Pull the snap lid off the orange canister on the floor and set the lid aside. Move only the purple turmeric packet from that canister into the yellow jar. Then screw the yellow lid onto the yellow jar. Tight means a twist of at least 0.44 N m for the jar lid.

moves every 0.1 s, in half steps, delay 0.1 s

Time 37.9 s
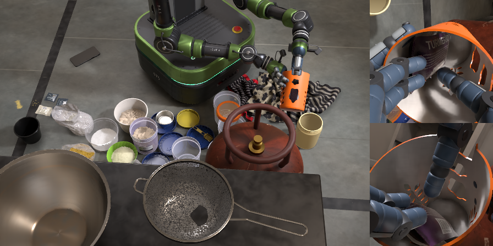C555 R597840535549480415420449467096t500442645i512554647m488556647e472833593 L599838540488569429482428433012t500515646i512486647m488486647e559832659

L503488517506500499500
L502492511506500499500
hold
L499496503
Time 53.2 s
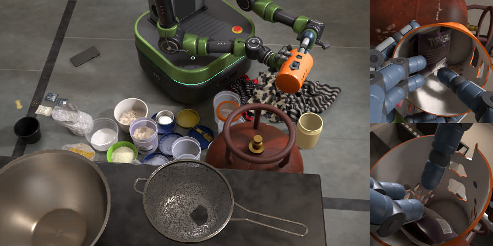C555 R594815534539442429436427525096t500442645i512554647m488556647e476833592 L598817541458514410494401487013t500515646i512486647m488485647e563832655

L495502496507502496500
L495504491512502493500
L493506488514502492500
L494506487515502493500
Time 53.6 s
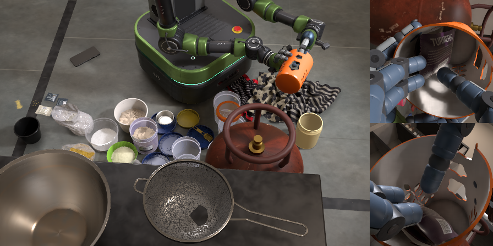C555 R594815534539442429436427525096t500442645i512554647m488556647e476833592 L598818540457519412491402483013t500515646i512486647m488485647e564832655

L494504487
L495500489
L495498491
L493498492
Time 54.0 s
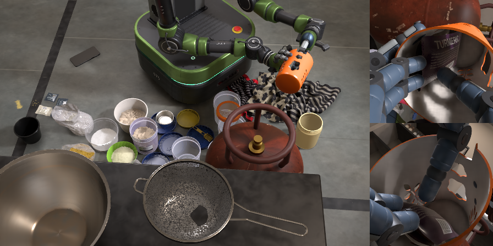C555 R594815533539442429436427525096t500442645i512554647m488556647e476833592 L597818538457524413490403479013t500515646i512486647m488485647e564832654

Li500500499
L496498498
Lm500501500
hold
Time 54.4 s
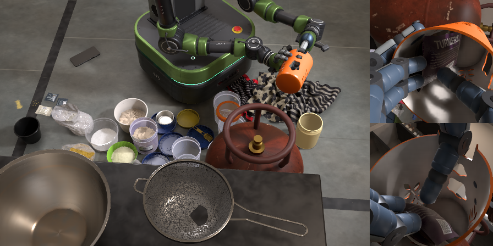C555 R594815533539442429436427525096t500442645i512554646m488556647e476833592 L596818538457524413490403479012t500515646i512486646m488485647e564831654

hold
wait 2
Li500500501
hold
hold
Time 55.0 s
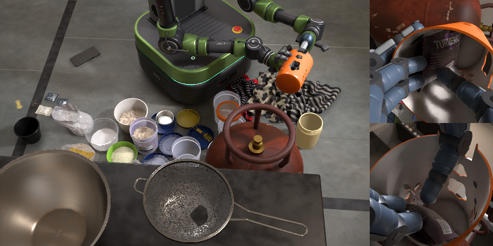C555 R594815533539442429436427525096t500442645i512554647m488556647e476833592 L596818538457524413490403479012t500515646i512486646m488486647e564831654

hold
Li500499500
hold
hold
hold
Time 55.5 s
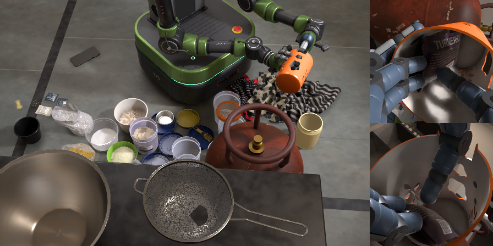C555 R594815533539442429436427525096t500442645i512554647m488556647e476833592 L596818538457524413490403479012t500515646i512486646m488486647e564831654

L499498498497500499500m500499500
L498496497494500501500
L497494495489500505500
L497494495485500507500
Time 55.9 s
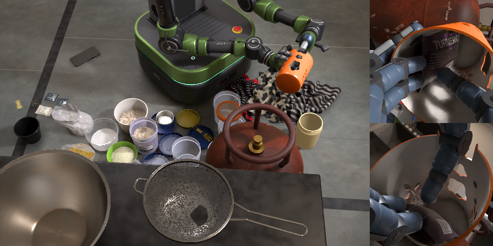C555 R594815533539442429436427525096t500442645i512554647m488556647e476833592 L596818537457521412490402481013t500515646i512486646m488486647e564831653

L496494493485500507500
L496494493487500506500
L496496493490500506500
hold
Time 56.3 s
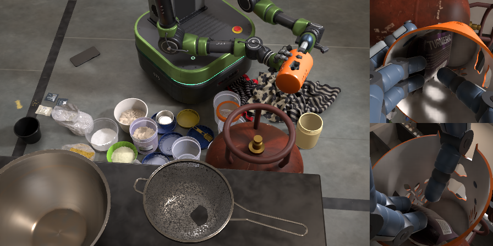C555 R594815533539442429436427525096t500442645i512554647m488556647e476833592 L596817536456513411494401488012t500515646i512486646m488486647e564831653

L499498498497500502500i500500501
hold
hold
hold
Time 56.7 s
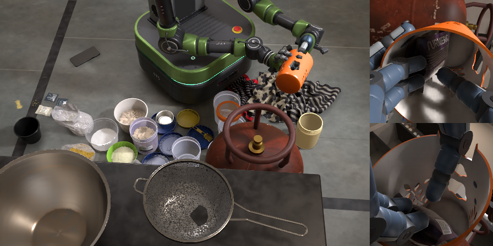C555 R594815533539442429436427525096t500442645i512554647m488556647e476833592 L596817536456512411495401490012t500515646i512486647m488486646e565831653

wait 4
Li500500499
hold
hold
hold
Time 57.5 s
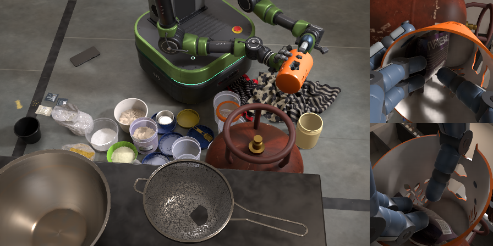C555 R594815533539442429436427525096t500442645i512554647m488556647e476833592 L596817536456512411495401490012t500515646i512486646m488486646e565831653

hold
hold
Li500499500
hold
hold
hold
Li500500501
hold
Lm500500501
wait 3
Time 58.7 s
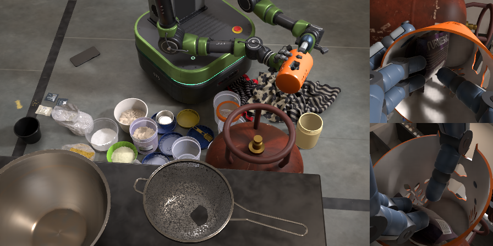C555 R594815533539442429436427525096t500442645i512554647m488556647e476833592 L596817536456512411495401490012t500515646i512486647m488487647e565831653

Lm500499500
hold
hold
Lm500498500
hold
Li500500499
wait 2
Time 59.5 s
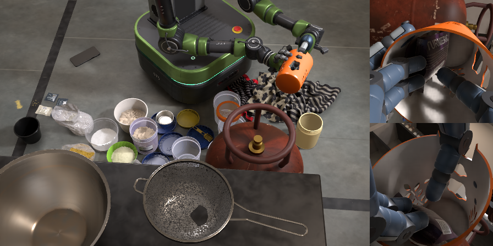C555 R594815533539442429436427525096t500442645i512554647m488556647e476833592 L596817536456512411495401490012t500515646i512486647m488486646e565831653

hold
hold
hold
Li500500501
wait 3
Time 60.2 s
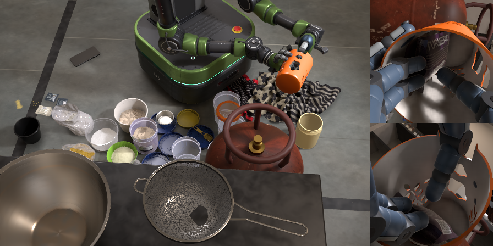C555 R594815533539442429436427525096t500442645i512554647m488556647e476833592 L596817536456512411495401490012t500515646i512486647m488486646e565831653

hold
hold
hold
hold
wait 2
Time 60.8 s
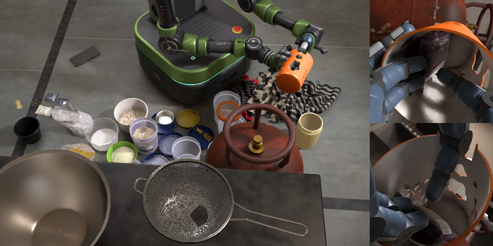C555 R594815533539442429436427525096t500442645i512554647m488556647e476833592 L596817536456512411495401490012t500515646i512486647m488486646e565831653

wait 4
Lm500499501
Li500500499
hold
hold
hold
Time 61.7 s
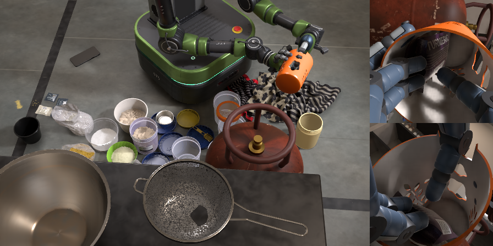C555 R594815533539442429436427525096t500442645i512554647m488556647e476833592 L596817536456512411495401490012t500515646i512486646m488486647e565831653

hold
Li500500501
hold
Lm500498500
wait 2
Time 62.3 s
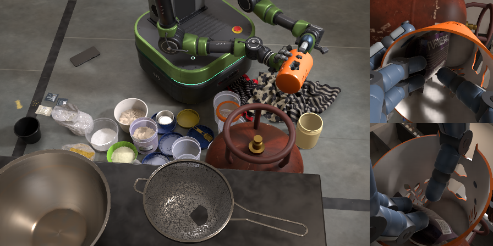C555 R594815533539442429436427525096t500442645i512554647m488556647e476833592 L596817536456512411495401490012t500515646i512486647m488486647e565831653

hold
hold
hold
hold
Lm500499501
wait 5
Lm500499500
hold
Lm500499500
Li500500499m500499500
hold
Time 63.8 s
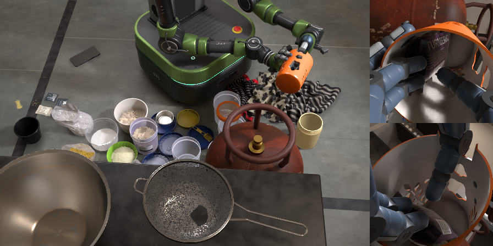C555 R594815533539442429436427525096t500442645i512554647m488556647e476833592 L596817536456512411495401490012t500515646i512486647m488486647e565831653

R497500499 L497500499502500499500
R496504498505500497500 L496502498503500498500i500499500m500499500
R495510496511500495500 L492506495509500495500
R491516494520500490500 L490512492516500492500
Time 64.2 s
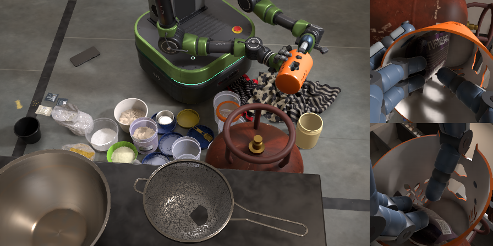C555 R594816533538443427436427523096t500442645i512554647m488556647e476833592 L595817536456513411494401488012t500515646i512486646m488486646e564831653

R490522492528500488500 L487518489525500487500i500500501
R487530489535500484500 L486524488533500485500
R487534489538500482500 L484528486536500483500i500500501m500500501
R486536488541500480500 L484530486540500481500
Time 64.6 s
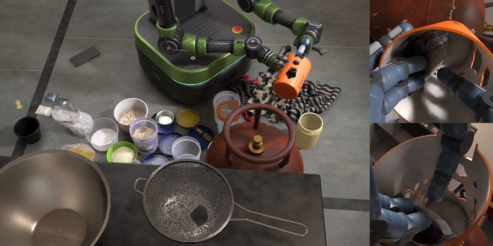C555 R592820532535451420431429513096t500442645i512554647m488556647e476833592 L594821534457527414488404475012t500515646i512486647m488486646e564831653

R486536488541500480500 L484530486541500480500
R486536488543500478500 L484530486543500478500
R485536490544500480500 L486530488543500478500
R485536490544500480500 L486530488543500478500m500499500
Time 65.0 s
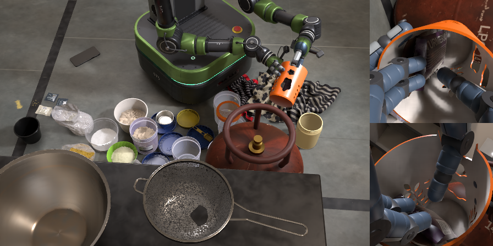C555 R590827529530469410422438495096t500442645i512554647m488556647e474833593 L591827532462553424476415453012t500515646i512486647m488486647e565831650

R486536492544500480500 L484530489543500478500
R486536492543500478500 L486530488543498478500
R487534494543500478500 L486528488543498478500
R487532494541500480500 L486528488544498480500
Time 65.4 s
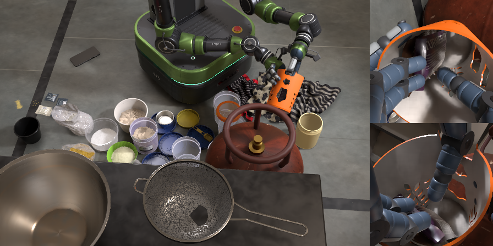C555 R587833528527489404415450482096t500442645i512554647m488556647e472833593 L589833531470573439467432435012t500515646i512486647m488486647e567830645

R487532494542500481500 L486528488544500480500m500499500
R487530494544500480500 L485528490544500480500i500500499
R487530494543500478500 L487526489543500478500
R488530496543500478500 L487526489541500480500
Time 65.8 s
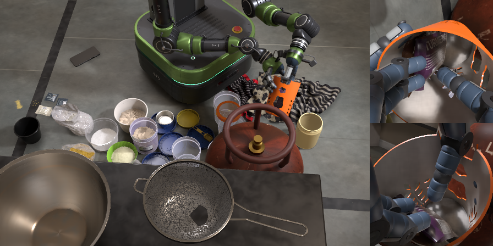C555 R586838527527506404411463473096t500443645i512554646m488556647e471833593 L587837529478587456462450422012t500515646i512486646m488486646e568828640

R488528496543500478500 L484526489541500480500
R489528497544500480500 L484526489541500480500i500500501
R488526496544500480500 L484524489541500480500
R489524497543500478500 L487524489541500480500
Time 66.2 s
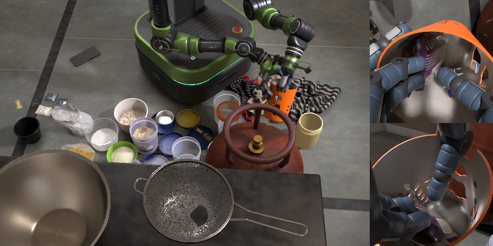C555 R584844526529527408408483466096t500443645i512554646m488556647e468833594 L585842528490597479457477413012t500515646i512486647m488486646e568825629

R488524496543500478500 L486524488541498480500
R489524497543500478500 L486524488541500480500
R488524496544500480500 L484522489541500480500
R488522496544500480500 L484522489541500480500
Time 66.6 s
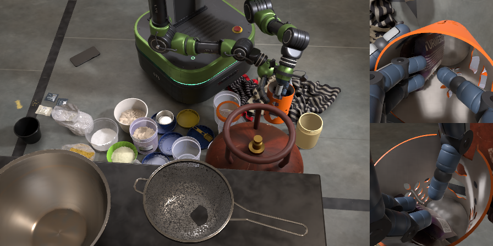C555 R582849526533542416407500464096t500443645i512554646m488556647e467833594 L583846527499600499456499410012t500515646i512486647m488486646e568821622

R488520496543500478500 L484522489541500480500m500499501
R488518496541500480500 L484522489541500480500
R488518496541500480500 L484520489540500481500
R491516496540500481500 L487518489535500481500
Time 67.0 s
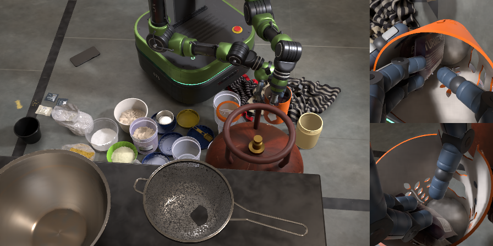C555 R580853525539558429408521467096t500443645i512554646m488556647e465833596 L581850525512596524457527414013t500515646i512486647m488485647e565813609

R491512496535500484500 L488516491532500483500
R493508497527500486500 L490512495525500487500
R495504499520500490500 L492508495520500490500
L496500498513500494500m500500499
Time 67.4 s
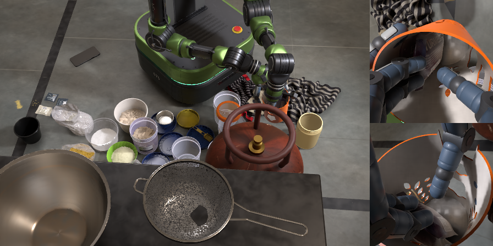C555 R579855525544566439410534471096t500443645i512554646m488556647e464833597 L579853524519590539460543419013t500515646i512486647m488485647e563808601

R498500501 L497496499510500494500
L499494503510500494500
L501494506510500494500
L503494505509500495500
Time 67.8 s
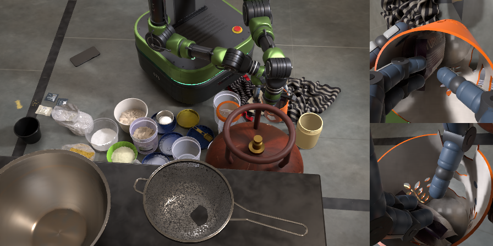C555 R579856525545567441411536472096t500443645i512554646m488556647e464833597 L579852524522587544462549422012t500515646i512486647m488486646e562805598

Lm500500501
hold
R500498500502500499500
Li500499500
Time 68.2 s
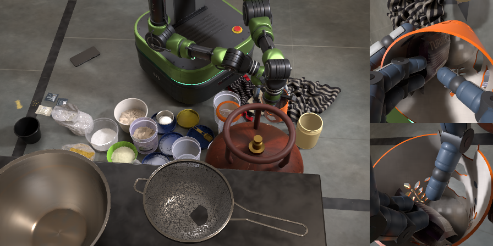C555 R579856525545567441411536472096t500443645i512554646m488556647e464833597 L579852525523586546462552423012t500515646i512486647m488486647e562804598

hold
hold
hold
R498496501
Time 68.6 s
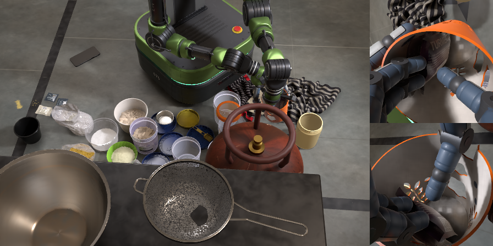C555 R579856525545567441411536472096t500443645i512554646m488556647e464833597 L579852525523585546462552423012t500515646i512486647m488486647e562804598

L501500502
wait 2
L501500502
Li500500499
L501500502
hold
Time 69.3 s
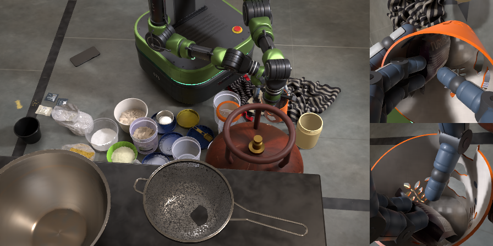C555 R579856525545567441411536472096t500443645i512554646m488556647e464833597 L579852525523586546463552423012t500515646i512486646m488486647e562804598

Lm500500499
hold
Li500500501
L498498501504500495500m500499500
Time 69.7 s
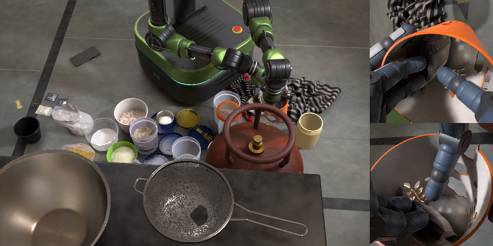C555 R579856525545567441411536472096t500443645i512554646m488556647e464833597 L579852525523585546463552423012t500515646i512486646m488487646e562804598

L497494499505502490500m500499501
L497494499507502489500
L498492501508502490500m500499501
hold
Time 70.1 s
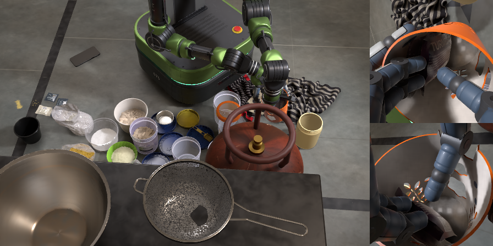C555 R579856525545567441411536472096t500443645i512554646m488556647e464833597 L579851525528583549464556425012t500515646i512486647m488486646e561803596

L501496502503500498500
hold
Lm500501500
hold
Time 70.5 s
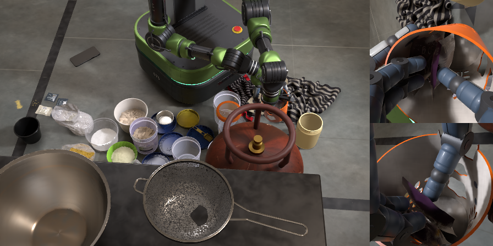C555 R579856525545567441411536472096t500443645i512554646m488556647e464833597 L579851525529581550465558426013t500515646i512486647m488485647e561802595

hold
hold
hold
L500500500493500504500
L500504500486500508500
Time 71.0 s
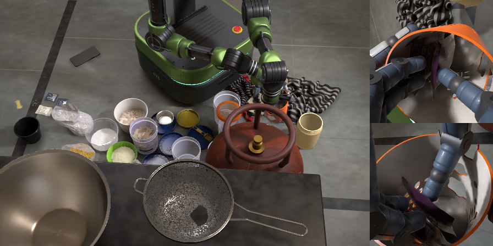C555 R579856525545567441411536472096t500443645i512554646m488556647e464833597 L579851525529581550465558426012t500515646i512486647m488486647e561802595

L500506500478500511500
L500508500475500513500
L499506498473500514500
L499506498473500514500
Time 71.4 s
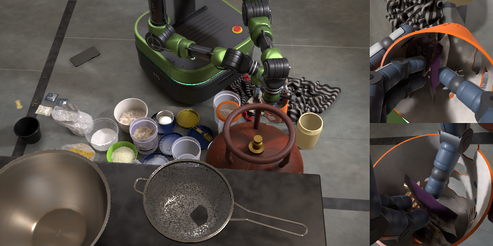C555 R579856525545567441411536472096t500443645i512554646m488556647e464833597 L579852524524588541462547421012t500515646i512486647m488486647e562807601

L499506498475500513500
L499504498480500510500
hold
L500502500493500504500
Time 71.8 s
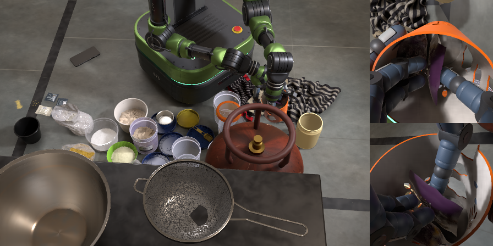C555 R579856525545567441411536472096t500443645i512554646m488556647e464833597 L579853524518594530459535415012t500515646i512486647m488486647e563811606

hold
Lt500495500i500504500m500504500
Li500505500m500505500
Lt500495500i500505500m500505500
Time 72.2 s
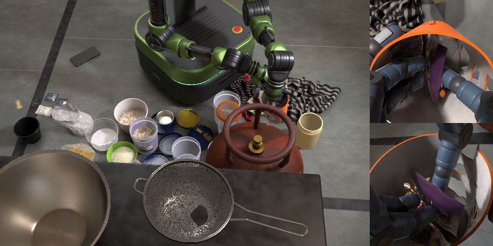C555 R579856525545567441411536472096t500443645i512554646m488556647e464833597 L579854523516595528459532415008t500513646i512487647m488488647e564812606

Lt500494500i500505500m500506500
Lt500494499i500506499m500506499
Lt500493499i500507499m500507499
Lt500498499i500507499m500507499
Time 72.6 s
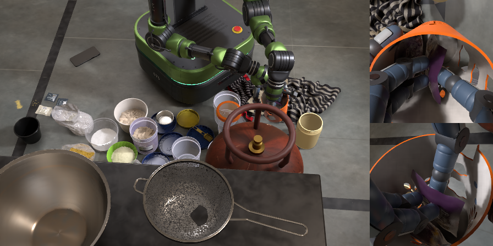C555 R579856525545567441411536472096t500443645i512554646m488556647e464833597 L579854524516595528459532415002t500510647i512490648m488492647e564812606

Li500507499m500507499
Li500508499m500507499
Lt500493497i500504498m500504498
Lt500489496i500506497m500506497
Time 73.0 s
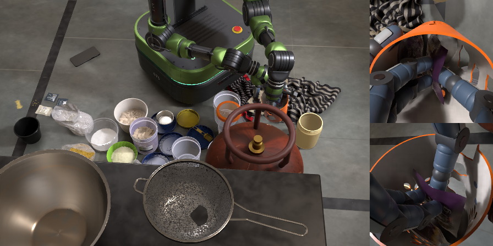C555 R579856525545567441411536472096t500443645i512554646m488556647e464833597 L579854524516595528459532415000t500512647i512495648m488496648e564812606

hold
L498496501
L496484498
L494470494
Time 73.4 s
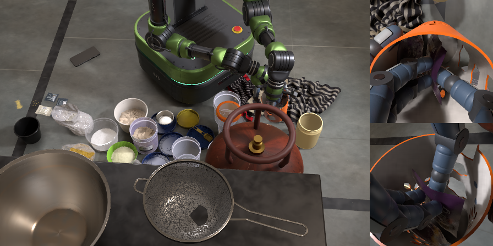C555 R579856525545567441411536472096t500443645i512554646m488556647e464833597 L579853524516595528459532415000t500510647i512494648m488495648e564812606

L494458490
L494454490
L495458491
L496468493
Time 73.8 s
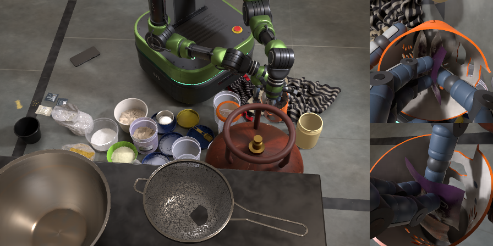C555 R579856525545567441411536472096t500443645i512554646m488556647e464833597 L578849522516595528459532415000t500509646i512494648m488495648e563810605

L497478495
hold
hold
hold
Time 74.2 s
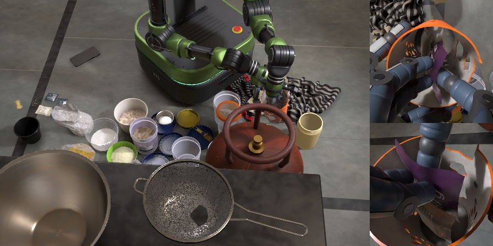C555 R579856525545567442411536472096t500443645i512554646m488556647e464833597 L578845521516595528459532415000t500509646i512494648m488495647e563809603

hold
hold
hold
hold
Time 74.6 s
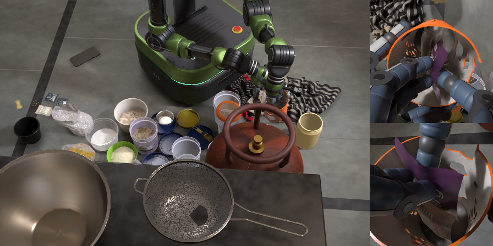C555 R579856525545567442411536472096t500443645i512554646m488556647e464833597 L577844521516595528459532415000t500509646i512494648m488496647e563809603

hold
hold
hold
Lt500492497
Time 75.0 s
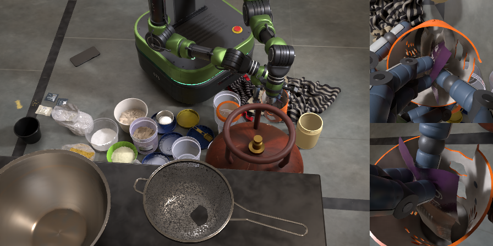C555 R579856525545567442411536472096t500443645i512554646m488556647e464833597 L577845521516595528459532415000t500508646i512493648m488496647e563809603

hold
R500500500497500502500 L498492501497500499500
R499504498492500502500 L497484499492500502500
R499510498487500506500 L496472498487500506500
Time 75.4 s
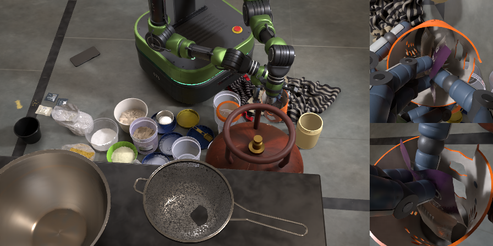C555 R579856525545567441411536472096t500443645i512554646m488556647e464833597 L577844521516595527459532415000t500508646i512493648m488496647e563809603

R498514497482500509500 L496462498482500509500
R497518495477500512500 L499454498478500511500
R497520495475500513500 L499450503477500512500
R496520493474500511500 L502448508475500513500
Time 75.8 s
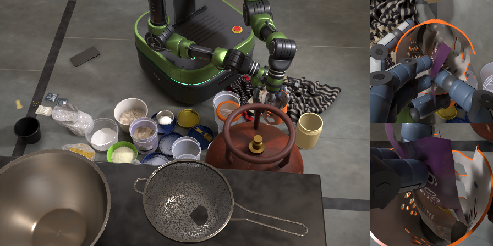C555 R578858524542563435409528469096t500443645i512554646m488556647e464832597 L577839520512598518458522412000t500508646i512492648m488496647e564811606

R496520493474500511500 L503448512475500513500
R496520493474500511500 L505448516474500511500
R497520495474500511500 L508448521474500511500
R497518495474500511500 L509448527474500511500
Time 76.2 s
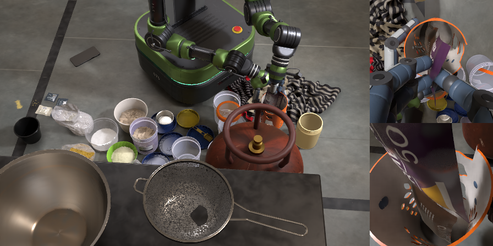C555 R578862522538556426408518466096t500443645i512554646m488556647e463832597 L577831522505600504457506410000t500508646i512492648m488495648e566815610

R497518495475500513500 L513450532475500513500
R477514481480504510500 L512458528480500510500
R446506465489512505500 L509468518488502507500
R413498445496518500500 L515484510495504503500
